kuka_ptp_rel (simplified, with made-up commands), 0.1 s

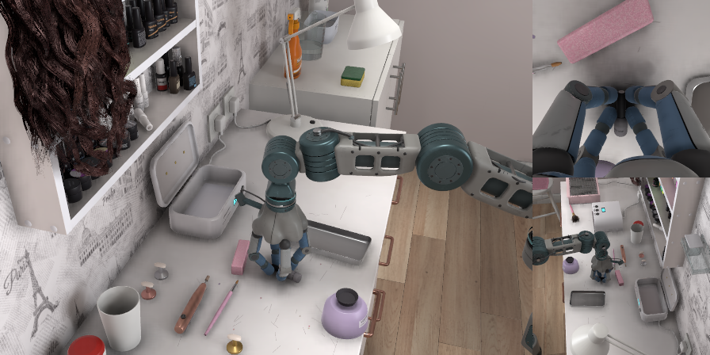R joints -30 -26 61 42 0 78 163, 506 522 768, 0 0 -100, -30 -95 0, 21, tips 0 -19 158, 20 0 158, 0 21 158, -21 0 158. Torso joints 446. Camera -322 1008 1612, 74 -40 -54, -48 -88 1

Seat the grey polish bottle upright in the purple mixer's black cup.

GRIP(3.0)
SET_thumb({thumb_x 0.0, thumb_y 1.1, thumb_z -1.0})
SET_index({index_x -2.6, index_y 0.0, index_z -0.9})
SET_middle({middle_x 0.0, middle_y -2.3, middle_z -1.0})
SET_ring({ring_x 2.2, ring_y 0.0, ring_z -0.9})
